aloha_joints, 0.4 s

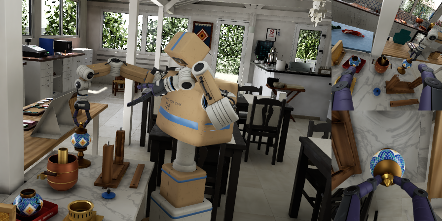R joints 110 49 -119 76 -79 16 159, 429 -448 242, 0 0 -100, 73 -68 0, 19, tips 0 -17 146, 0 18 146. L joints 90 52 -35 142 -75 -2 -112, 377 122 530, 58 -71 -40, -61 -71 35, 126, tips 0 75 146, 0 -74 147. Torso joints 544. Base. Camera 977 1363 792, -51 -83 -22, -86 50 8
[1.567, 0.901, -0.607, 2.485, -1.302, -0.042, -1.954, 1.00, 0.000, 0.075, 0.146, 0.000, -0.074, 0.147, 1.925, 0.853, -2.079, 1.335, -1.378, 0.274, 2.776, 0.15, 0.000, -0.017, 0.146, 0.000, 0.018, 0.146, 0.544, 0.000, 0.000, 0.000]

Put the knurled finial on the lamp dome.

[1.567, 0.900, -0.607, 2.484, -1.302, -0.042, -1.955, 1.00, 0.000, 0.075, 0.146, 0.000, -0.074, 0.147, 1.921, 0.852, -2.080, 1.333, -1.377, 0.276, 2.774, 0.25, 0.000, -0.025, 0.146, 0.000, 0.025, 0.146, 0.544, 0.000, 0.000, 0.000]
